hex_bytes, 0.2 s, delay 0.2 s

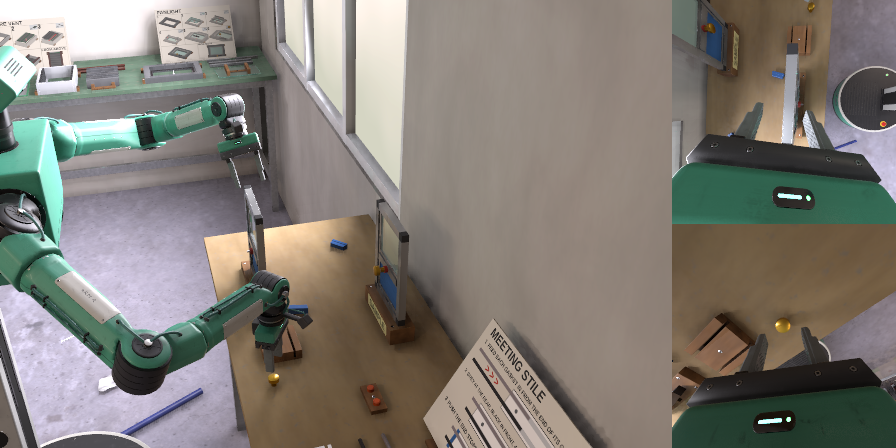R -161 1167 1373, 0 100 -1, -25 -1 -97, 50. L -246 898 1808, 28 87 -40, -96 23 -16, 60. Base. Camera 1253, 0 50 87, 100 1 0

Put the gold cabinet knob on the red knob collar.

8008008008008008008C27E57F581877180A74E752800800800
